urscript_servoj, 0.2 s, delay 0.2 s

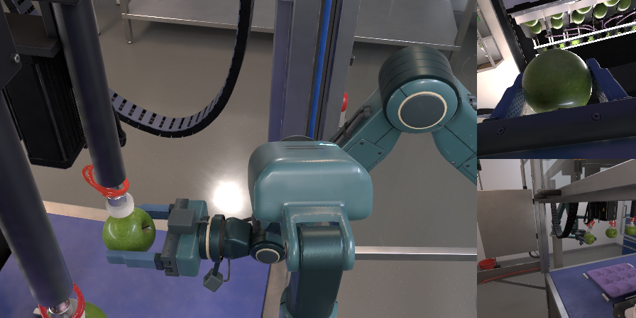R joints -49 44 114 1 -64 0, 417 485 311, 65 76 -7, -76 65 0, 76. Camera -90 626 929, 60 -42 -68, -56 -83 1
servoj([-0.8631, 0.7642, 1.9878, 0.0097, -1.1112, 0.0082])
rq_move(79)

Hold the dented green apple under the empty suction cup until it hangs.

servoj([-0.8701, 0.7358, 1.9865, 0.0244, -1.0806, 0.0210])
rq_move(86)
